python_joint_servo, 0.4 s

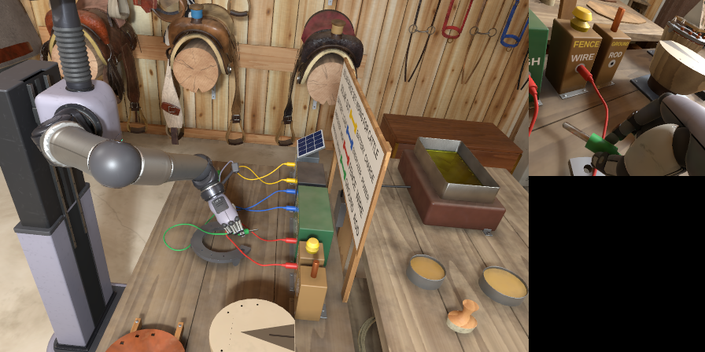R joints 112 44 50 123 49 84 -19, 501 -161 92, 40 14 -91, 40 -91 4, 4, tips 14 28 104, 13 51 105, 6 38 54, -8 36 47. Torso joints 785. Base. Camera 564 -913 759, -1 84 -54, 100 6 7
arm.servo_j([1.961, 0.762, 0.866, 2.141, 0.851, 1.459, -0.335])
arm.gripper.move(0.004)
arm.move_thumb(0.014, 0.028, 0.104)
arm.move_index(0.013, 0.051, 0.105)
arm.move_middle(0.006, 0.038, 0.054)
arm.move_ring(-0.008, 0.036, 0.047)
torso.move(0.785)
base.move(0.000, 0.000, 0.000)

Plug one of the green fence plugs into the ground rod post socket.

arm.servo_j([1.947, 0.910, 0.842, 1.905, 0.896, 1.355, -0.412])
arm.gripper.move(0.000)
arm.move_thumb(0.014, 0.035, 0.102)
arm.move_index(0.014, 0.044, 0.103)
arm.move_middle(0.006, 0.038, 0.053)
arm.move_ring(-0.008, 0.035, 0.048)
